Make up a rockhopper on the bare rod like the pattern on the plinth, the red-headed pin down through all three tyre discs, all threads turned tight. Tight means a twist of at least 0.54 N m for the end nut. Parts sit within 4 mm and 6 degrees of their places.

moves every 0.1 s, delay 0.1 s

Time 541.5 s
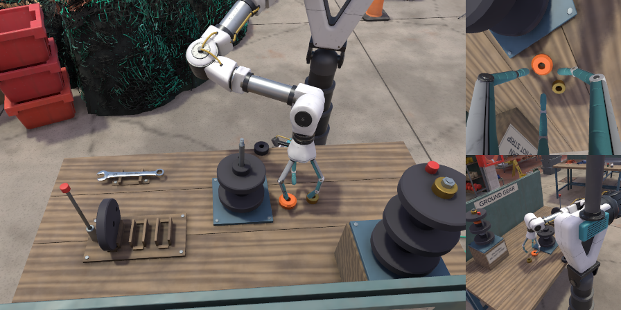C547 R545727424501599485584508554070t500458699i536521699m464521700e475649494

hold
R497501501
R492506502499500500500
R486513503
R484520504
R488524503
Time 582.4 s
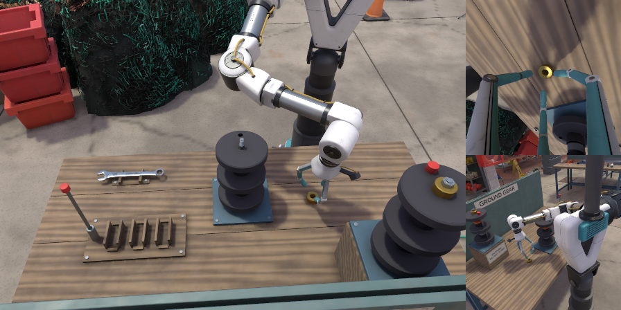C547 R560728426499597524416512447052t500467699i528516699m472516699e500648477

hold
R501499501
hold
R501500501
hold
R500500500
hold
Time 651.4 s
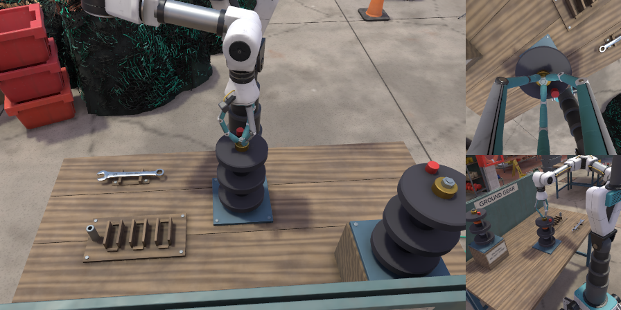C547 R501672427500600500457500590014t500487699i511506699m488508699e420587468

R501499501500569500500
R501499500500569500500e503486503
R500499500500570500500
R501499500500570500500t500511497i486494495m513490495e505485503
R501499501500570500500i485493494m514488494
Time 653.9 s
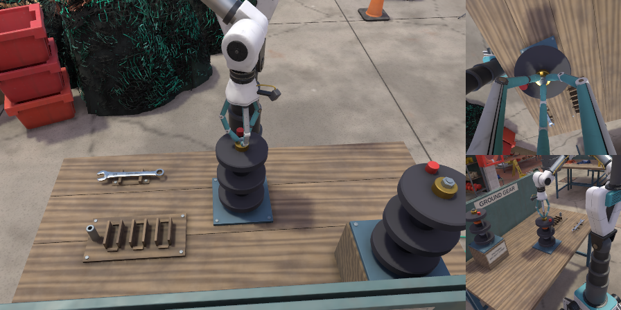C547 R501672427500600500423500436014t500487699i511506699m488507700e439553477

R500499501500522500500
R500499501500522500500m515487493e511493503
R500499501500521500500i479495492m514486493
R500498500500521500500m513484493
R501499500500517500500
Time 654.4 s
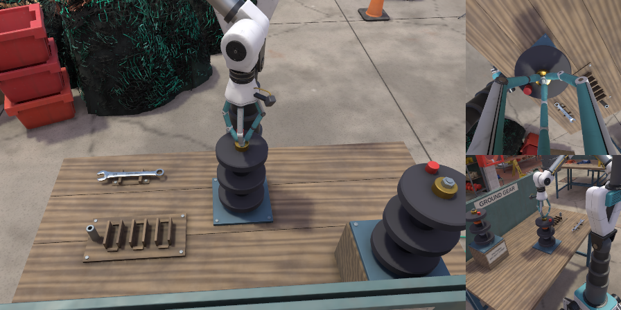C547 R501672427500600500407500464014t500486699i513503699m490508699e443549479

R501499500500494500500i477498492m510483494
hold
Ri476499492m510480493
hold
hold
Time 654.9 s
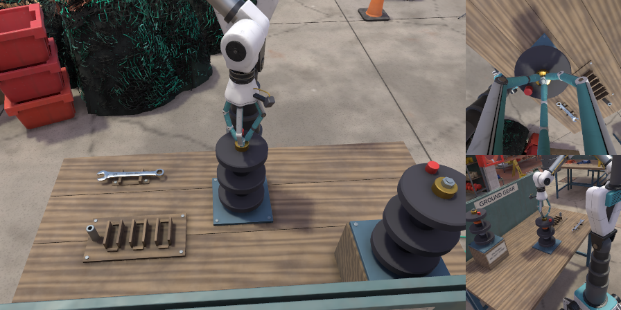C547 R501672427500600500406500465014t500486699i512504699m489508699e443550479

Rt500508498i487499496m507490497
Rt500501500i499500500m501499500
Rt500499500i501500500m499500500
Rt500499500i501501500m499501500
Rt500498500i501502500m498500500
Rt500498500i501502500m497501500
Rt500493500i506505500m493503500
Ri505505500
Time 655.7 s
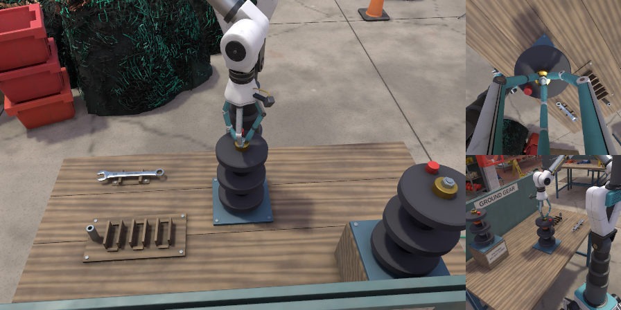C547 R501672427500600500406500465024t500481700i516507699m485510700e443550479

Rt500496500m495501500
hold
Rt500501500i500501500
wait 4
R502500502
hold
hold
hold
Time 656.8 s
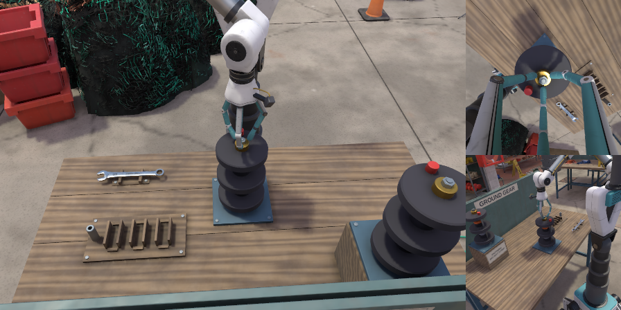C547 R501672427500600500406500465032t500477700i520511700m480511700e443550479

R501495501
R501492501
R498487502500496500500
R493486503500491500500t500498500i502501500m498501500
R486487505500483500500t500494500i505503500m495503500e480498507
R479490507500475500500
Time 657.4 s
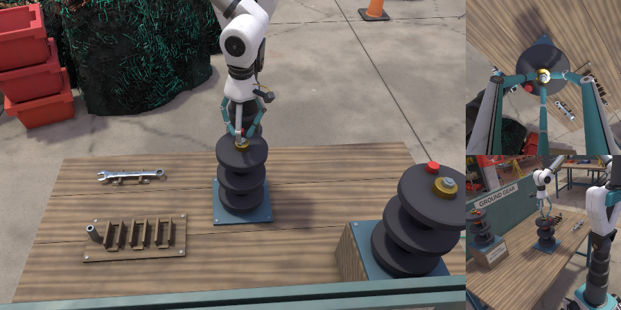C547 R500669428500600500408500461033t500477700i520511700m480511700e441549480

R471496509500466501500
R466502510500460501500
R462507511500456500500e454515507
R461509512500455500500e454516509
R461509512500454500500e455517510
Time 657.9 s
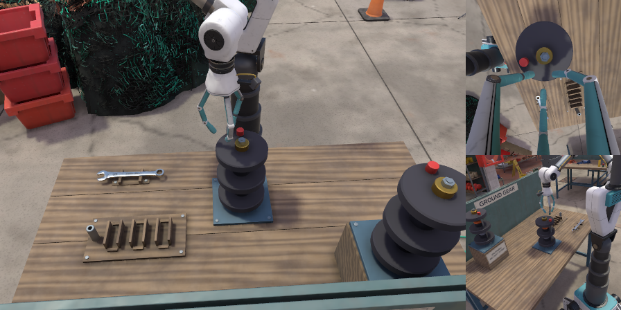C547 R487668431500600500438500422044t500471700i525514700m475514700e425552483

R462511512500453501500e457520510
R463514511500453501500e460522510
R464518510500453501500e462523511
R466520510500454501500e464524511
R467523510500454501500e468524510
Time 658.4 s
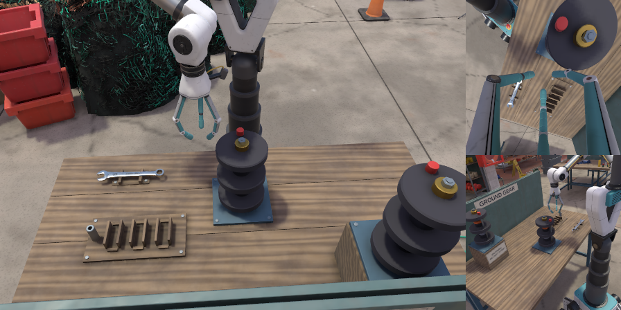C547 R469675436500600500510500400044t500471700i525514700m475514700e404562489

R468525510500453501500e469524511
R468526509500453500500e471524512
R469526509500453500500e472524513
R468526510500453500500e474523514
R469526510500453501500e469533516
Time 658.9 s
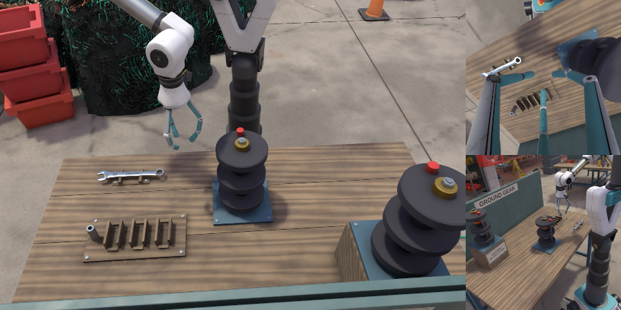C547 R454686440500600500572500430044t500471700i525514700m475514700e391572494

R468526510500453501500e469537517
R468526509500453501500e469539519
R467526509500454501500e471537522
R468525510500454500500e474532524
R468524510500453500500e475535526
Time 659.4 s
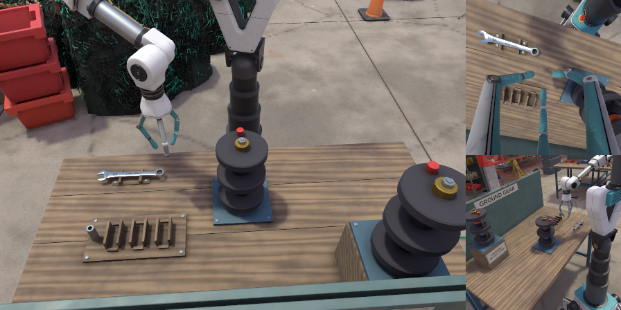C547 R439698444500600500600500493044t500471700i525514700m475514700e379587503

R467523510500453500500e478530526
R466522510499453501500e480527527
R465521510499454501500e481526529
R465521510500454501500e483523528
R465520510500454500500e486520527
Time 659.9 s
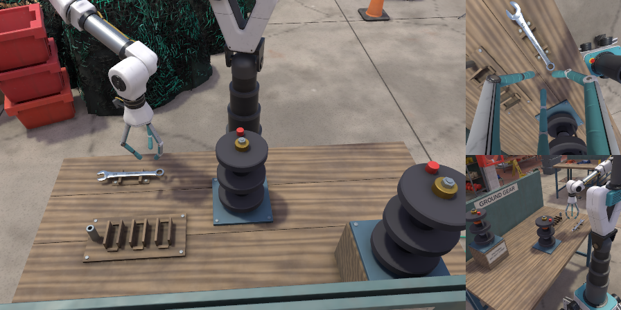C547 R424708448500600500581500559044t500471700i525514700m475514700e370599514

R465519510500454500500
R466519511500454500500
R466518510500456501500e490516526
R470516509499460501500e492515522
R475514507499467500500e493513520
